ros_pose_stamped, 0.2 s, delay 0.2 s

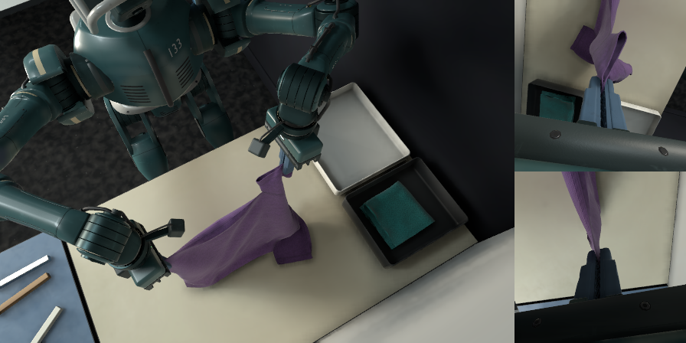R 541 -162 1071, 9 13 -99, 99 12 11, 3. L 500 136 1139, 11 -14 -98, -99 -3 -11, 3. Base. Camera 747 -44 1807, -36 17 -92, 47 88 -2
right_pose: {position: {x: 0.5414, y: -0.1618, z: 1.0710}, orientation: {x: -0.656, y: -0.750, z: -0.081, w: 0.010}}
right_gripper: {position: 0.0027}
left_pose: {position: {x: 0.5004, y: 0.1359, z: 1.1387}, orientation: {x: 0.712, y: -0.696, z: 0.088, w: 0.011}}
left_gripper: {position: 0.0027}
base: {forward: 0.0000, left: 0.0000, turn_left: 0.000}

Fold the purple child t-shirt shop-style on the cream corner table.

right_pose: {position: {x: 0.5241, y: -0.1662, z: 1.0558}, orientation: {x: -0.645, y: -0.759, z: -0.089, w: 0.000}}
right_gripper: {position: 0.0000}
left_pose: {position: {x: 0.4900, y: 0.1347, z: 1.1276}, orientation: {x: 0.716, y: -0.693, z: 0.088, w: 0.011}}
left_gripper: {position: 0.0003}
base: {forward: -0.0002, left: 0.0000, turn_left: 0.000}
